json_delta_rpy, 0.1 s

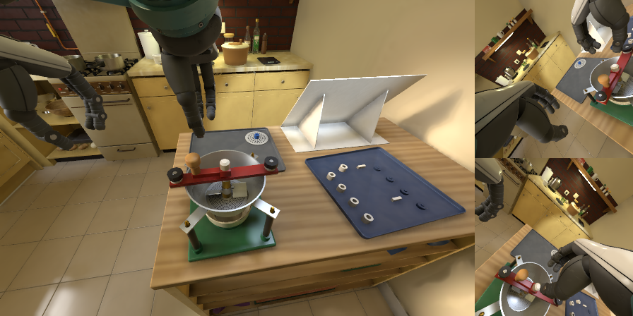R 405 64 1173, -1 -3 -100, 100 0 -1, 35, tips 15 22 125, 24 72 125, 6 71 126. L 383 244 1163, 0 -1 -100, -99 14 0, 36, tips 15 -21 124, 24 -72 125, 7 -72 125. Base. Camera 179 3 1300, 74 2 -67, 3 -100 0

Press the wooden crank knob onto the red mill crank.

{"done": true}
